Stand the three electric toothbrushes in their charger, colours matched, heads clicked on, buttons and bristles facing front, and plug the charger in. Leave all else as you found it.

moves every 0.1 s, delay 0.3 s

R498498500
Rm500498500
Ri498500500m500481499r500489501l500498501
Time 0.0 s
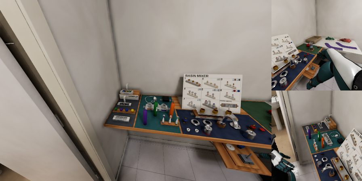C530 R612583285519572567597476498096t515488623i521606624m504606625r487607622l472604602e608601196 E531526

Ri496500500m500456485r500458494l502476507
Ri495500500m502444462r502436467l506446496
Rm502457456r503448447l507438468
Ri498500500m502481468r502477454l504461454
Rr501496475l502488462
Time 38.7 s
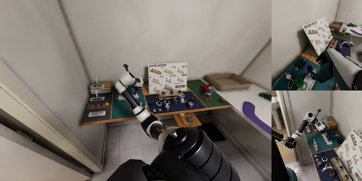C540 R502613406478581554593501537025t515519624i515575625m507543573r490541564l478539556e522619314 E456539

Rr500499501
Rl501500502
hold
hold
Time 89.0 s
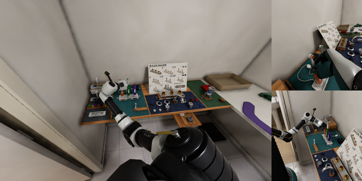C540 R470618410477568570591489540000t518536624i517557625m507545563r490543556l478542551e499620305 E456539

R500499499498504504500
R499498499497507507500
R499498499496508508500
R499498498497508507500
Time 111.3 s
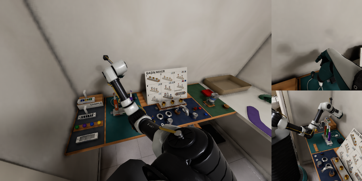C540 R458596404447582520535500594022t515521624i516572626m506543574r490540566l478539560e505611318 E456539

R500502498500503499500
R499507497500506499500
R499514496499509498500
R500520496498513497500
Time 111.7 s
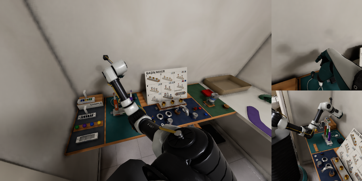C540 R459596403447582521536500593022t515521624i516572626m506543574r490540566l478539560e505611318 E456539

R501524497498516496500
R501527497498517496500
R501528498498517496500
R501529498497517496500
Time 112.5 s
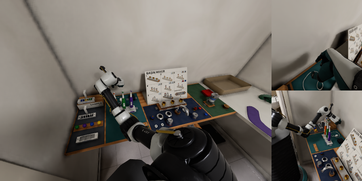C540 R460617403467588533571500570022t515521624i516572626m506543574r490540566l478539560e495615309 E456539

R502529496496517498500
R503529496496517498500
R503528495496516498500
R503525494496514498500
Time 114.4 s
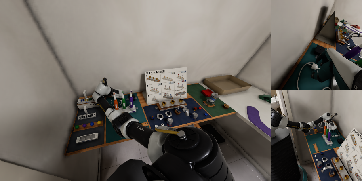C540 R463645400492594533597500523022t515521624i516572626m506543574r490540566l478539560e485607310 E456539

R510515500503501501500i500498500
R505515500502501501500t500506500i500494500
R502514499i500494500
R501510499t500505500i500494500
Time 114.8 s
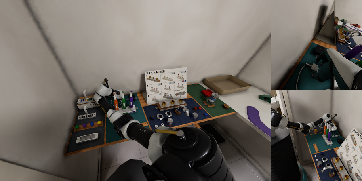C540 R466648400492593536597500522021t515521624i516572626m506543574r490540566l478539560e487609309 E456539

R500504498t500504500i500493500
R500500498t500504500i500493500
Rt500503499i500495498l501500499
Rt500509497i501489496m500500498r500500498l501500498
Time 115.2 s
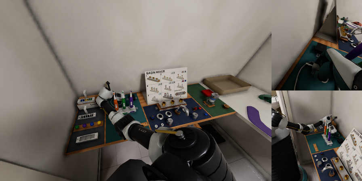C540 R467655401491592537598500521013t515527624i516566626m506543574r490540566l478539560e488611309 E456539

Rt501516495i502484494m500500497r500500497l501500497
Rt502518494i503484494
R500496499t502518495i503483495m500500497r500500497l501500497
R500489499i503483494m500500497r500500497
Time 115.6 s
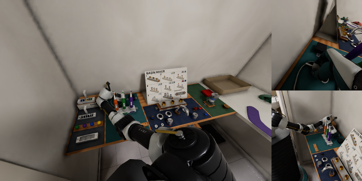C540 R467655401491592537598500522011t515527624i515563625m506543574r490540566l479539559e488611309 E456539

R500481499501499499500t501517495m500500497l501500498
R500474499500496498500m500500497r500500497l500500498
R500470499498493498500
R501467500497489497500m500500497r500501497l500500498
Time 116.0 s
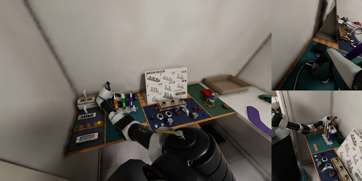C540 R467654401491592537598500522009t515528624i516562626m507543570r490540562l479539556e488611309 E456539

R501466501497485495500
R504468501497483494500m500500497r500501498l500501498
R507470501497482494500
R510473501497482494500
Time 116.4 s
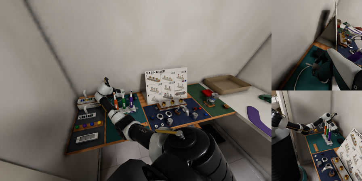C540 R467642401491593534595498532009t515528624i516562625m507544567r490540559l479539554e489611309 E456539

R513476502498482494500m500501498r500501499l500501499
R517480502500482494500
R520484502501482494500
R521487503501482494500r499501499l500501499
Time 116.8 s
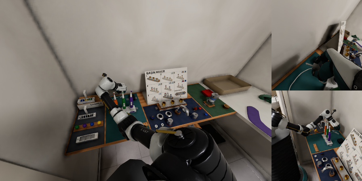C540 R470630402491596527583492556009t515528624i516562625m507544564r490541558l478540552e493613310 E456539

R522489503502482495500
R521492503503482495500
R520493502504482495500
R517494501504482495500
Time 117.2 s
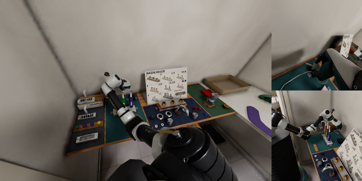C540 R478623403492597525563485576010t515528624i516562625m507545563r490542557l478541551e503617311 E456539

R515494501504482495500
R512494501504482495500
R510495500504482495500
R508496499504482494500
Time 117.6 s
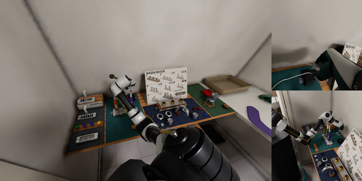C540 R486621405492596528539477589010t515528624i516562625m507545563r490542556l478542551e518621311 E456539

R507496499503483494500
R505496499503483494500
R503496499504482494500
R502497499504482493500
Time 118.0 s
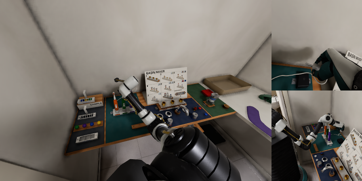C540 R491619406492595531511470595010t515528624i516562625m507545563r490542556l478542551e533622311 E456539

R502497499504483493500
R501497499504484493500
R500498500505484492500
R500499500505483492500
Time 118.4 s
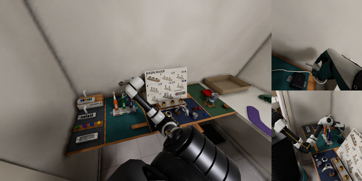C540 R493618406493594534483465592010t515528624i516562625m507545563r490542556l478542551e546619312 E456539

R500499499505484492500
R500499499506484492500
R500501500506484492500
R499501499507484492500
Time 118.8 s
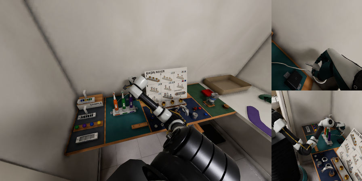C540 R493618406495592539456463582010t515528624i516562625m507545563r490542556l478542551e556614313 E456539

R499502498507484493500
R498503498507484493500
R499503498507485492500
R499505497508485492500
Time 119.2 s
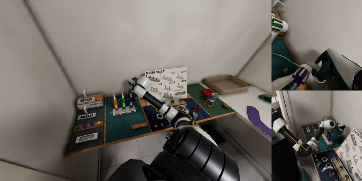C540 R493619407497588547434463565010t515528624i516562625m507545563r490542556l478542551e564610314 E456539

R498505497509485492500
R498507497509486492500
R498507497509486491500
R499509498509486491500
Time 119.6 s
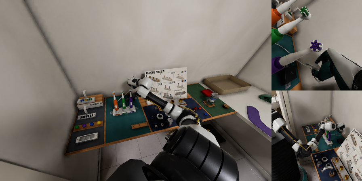C540 R493621407495583555417466543010t515528624i516562625m507545563r490542556l478542551e569605314 E456539

R499509499510486491500
R499510499511487491500
R499511500511488490500
R499511501511488490500
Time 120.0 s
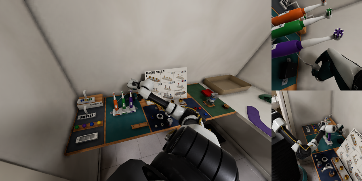C540 R492625406492576565406473520010t515528624i516562625m507545563r490542556l478542551e572604313 E456539

R498511501511488491500
R499513501510490492500
R499513500508492494500
R499514500504496496500
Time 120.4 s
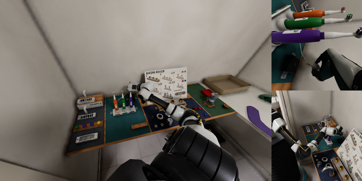C540 R491630407489566575401486498010t515528624i516562625m507545563r490542556l478542551e571605312 E456539

R499515499
R499509499
hold
hold
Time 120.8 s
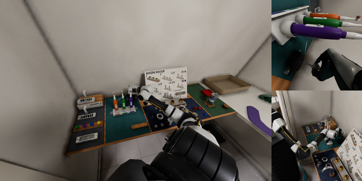C540 R491636408486558580401496486010t515528624i516562625m507545563r490542556l478542551e569608311 E456539

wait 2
R499499498502499500500
R499500498503500500500
R500502497504500501500
R500503497505500502500
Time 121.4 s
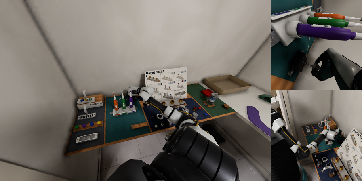C540 R491639408486558580401496486010t515528624i516562625m507545563r490542556l478542551e568610310 E456539

R500505497506500501500
R499504497505500501500
R499504496
R500504496
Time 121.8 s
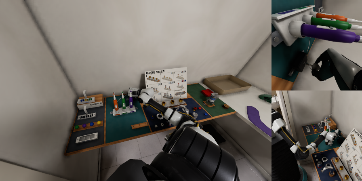C540 R491640408485553583401496485010t515528624i516562625m507545563r490542556l478542551e569612308 E456539

R501503496
R500502496
hold
hold
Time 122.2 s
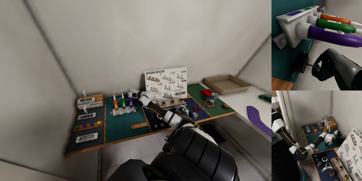C540 R491642407485549586401496485010t515528624i516562625m507545563r490542556l478542551e568614305 E456539

hold
R500498499497501499500t503520494i503481493r500501500
R500498499494502499500t503522493i503479492
R499497500491503499500t503523493
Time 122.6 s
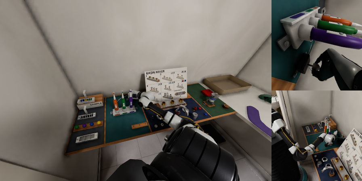C540 R491643406485549586401496485010t515528624i516562625m507545563r490542556l478542551e568614305 E456539

R499496500487503499500
R499496500484504499500
R499497501483504499500
R499497501483505499500
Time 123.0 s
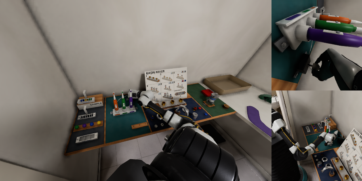C540 R491643406487556582401495488010t515529624i515562625m507545563r490543556l478542551e567614306 E456539

R499497500483505498500
R499497500483504498500
R499497501482504499500
R500497502482505499500
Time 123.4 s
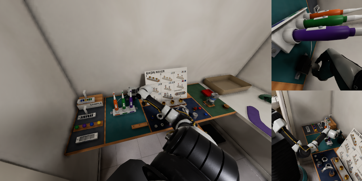C540 R491643407493574566400495495009t515529624i515562625m507545563r490543556l478542551e563611312 E456539

R500497502483505498500i504476491
R500498501484505498500
R499498501485504499500
R500498501488503499500
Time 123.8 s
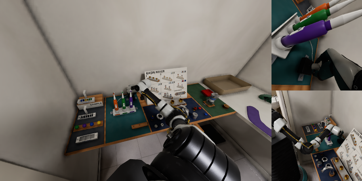C540 R492643407498589545400496503009t515529624i515562625m507545563r490543556l478542551e555610318 E456539

R500499500491502499500
R500503498t502523492
R501506498
R501509498
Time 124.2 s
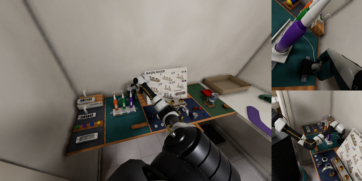C540 R492643407502597524400499510009t515529624i515562626m507545563r490543556l478542551e546608324 E456539

R501509499
R501505499
hold
hold
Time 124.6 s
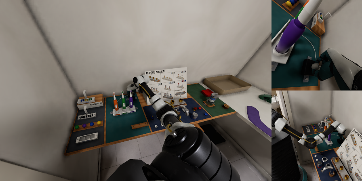C540 R492645407502598520401500510009t514529624i515563626m507545563r490543556l478542551e544608324 E456539

hold
hold
hold
hold
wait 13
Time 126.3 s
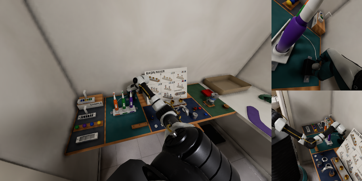C540 R492646407502598520401500510009t514529624i515563626m507545562r490543556l478542551e544608324 E456539

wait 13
R501501499
R501499499
R501499499t503517495i503482494m500500502r500499502l500499501
Rt502505499i501495498m500499504r500498506l501498505
Rt501497500i500504499m499499509r500498505l501498508
Rt500496500i499505499m499499507r500498507
Rm500500506r500499505l500499504
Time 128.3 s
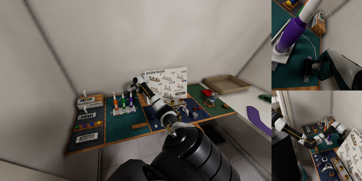C540 R492646407502598520401500510009t514529624i515563626m507545563r490543556l478542551e544608324 E456539

R499498498t500499500i499501500m500500505l500500502
R499491498t500501500i500499500m500501506
R499484499m500501506l501500501
R499479499i500498500m500502506
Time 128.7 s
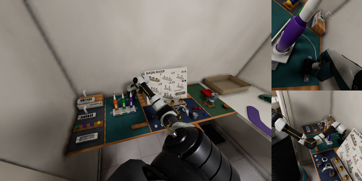C540 R492646407502598520401500510014t515526624i515568625m506543570r490540564l478540558e544608324 E456539

R500480499m500500501
R500487499m500500498
hold
R500498498
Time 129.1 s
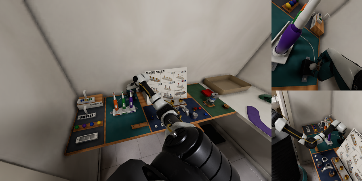C540 R492641407503598520401500510013t515527624i515567625m506544577r490540566l479539560e545606325 E456539

Rt500504500i500496500
hold
hold
Rt500503500i500496500
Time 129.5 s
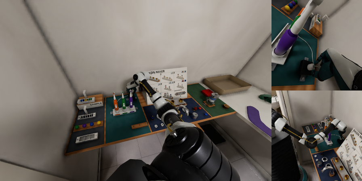C540 R492638407503598520401500510013t515527624i515566625m507544575r490540566l479539560e545606326 E456539

Rt500503500
Rt500503500i501496500
Rt500503500i501496500
Rt500503500i501496500
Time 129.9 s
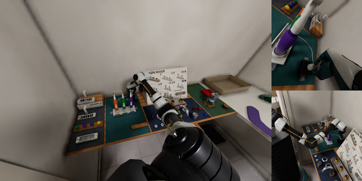C540 R492638407503598520401500510006t515532624i515561625m507544575r490540566l479539560e545606325 E456539

Rt500503500i500496500
Rt500504500i500496500
Ri500496500
Rt500504500i501495500
